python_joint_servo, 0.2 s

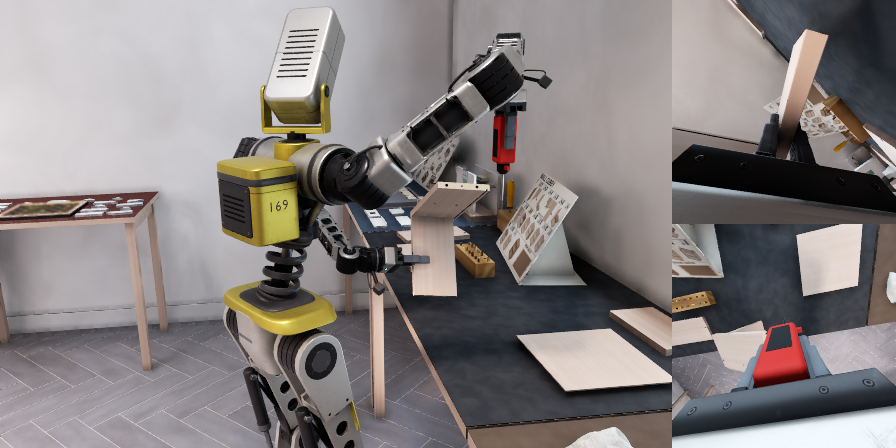R joints 142 40 -121 83 -53 100 65, 446 -247 1255, 0 1 -100, -49 -87 -1, 42. L joints 57 27 -117 111 -49 -71 -37, 422 -16 920, 87 -49 -9, 38 77 -51, 16. Torso joints 464. Base. Camera -685 -1105 1432, 58 77 -25, 80 -61 -3
right.servo_j([2.476, 0.691, -2.119, 1.443, -0.925, 1.744, 1.133])
right.gripper.move(0.042)
left.servo_j([1.003, 0.480, -2.035, 1.938, -0.847, -1.237, -0.644])
left.gripper.move(0.016)
torso.move(0.464)
base.move(0.000, 0.000, 0.000)

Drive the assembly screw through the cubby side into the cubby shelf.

right.servo_j([2.478, 0.692, -2.118, 1.445, -0.924, 1.745, 1.134])
right.gripper.move(0.032)
left.servo_j([0.978, 0.491, -1.988, 1.951, -0.832, -1.213, -0.537])
left.gripper.move(0.000)
